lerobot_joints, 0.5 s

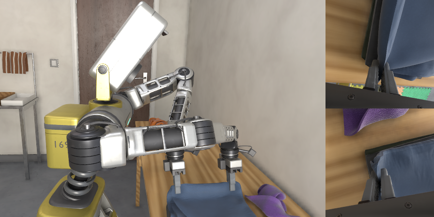R joints 93 -20 -116 44 -79 79 -125, 503 95 853, 12 -16 -98, 13 -98 17, 7. L joints 115 22 -132 135 73 -45 123, 291 63 852, 12 -16 -98, 13 -98 18, 7. Torso joints 374. Base. Camera 209 -754 1363, 1 97 -24, 100 0 5
{"right_j1.pos": 92.6, "right_j2.pos": -19.9, "right_j3.pos": -115.8, "right_j4.pos": 44.0, "right_j5.pos": -79.2, "right_j6.pos": 78.5, "right_j7.pos": -125.2, "right_grip.pos": 6, "left_j1.pos": 115.2, "left_j2.pos": 21.7, "left_j3.pos": -131.5, "left_j4.pos": 135.1, "left_j5.pos": 72.7, "left_j6.pos": -45.1, "left_j7.pos": 122.9, "left_grip.pos": 7, "t1.pos": 374.5, "forward.pos": 0.0, "left.pos": 0.0, "turn_left.pos": 0.0}

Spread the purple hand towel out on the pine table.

{"right_j1.pos": 92.5, "right_j2.pos": -20.0, "right_j3.pos": -115.3, "right_j4.pos": 44.1, "right_j5.pos": -79.1, "right_j6.pos": 77.4, "right_j7.pos": -125.0, "right_grip.pos": 37, "left_j1.pos": 113.2, "left_j2.pos": 25.6, "left_j3.pos": -130.1, "left_j4.pos": 136.4, "left_j5.pos": 71.7, "left_j6.pos": -48.1, "left_j7.pos": 120.9, "left_grip.pos": 37, "t1.pos": 375.7, "forward.pos": 0.0, "left.pos": 0.0, "turn_left.pos": 0.0}
